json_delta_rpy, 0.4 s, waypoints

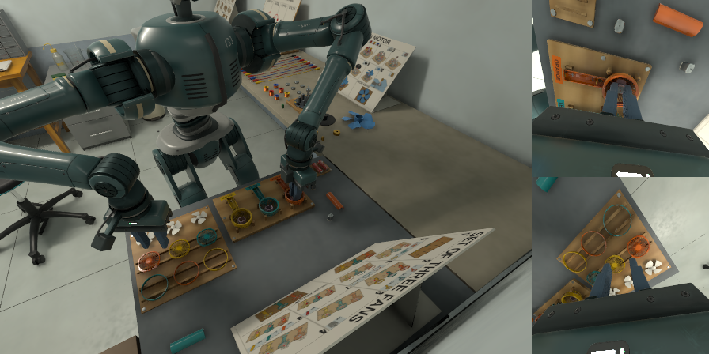R 325 -339 92, 0 0 -100, -67 -74 0, 32. L 405 47 29, -1 -1 -100, 97 -25 0, 11. Base. Camera 730 -356 592, -54 48 -69, 67 74 -2

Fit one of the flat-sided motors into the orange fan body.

{"right": {"position": {"x": 0.1, "y": 0.0, "z": 0.0}, "rotation": {"roll": 0.1, "pitch": 0.1, "yaw": 0.6}}, "left": {"position": {"x": -0.1, "y": 0.3, "z": -1.0}, "rotation": {"roll": 0.0, "pitch": 0.2, "yaw": -0.6}, "grip": 0.24}, "base": {"forward": -0.4, "left": 0.0, "turn_left": 0.0}}
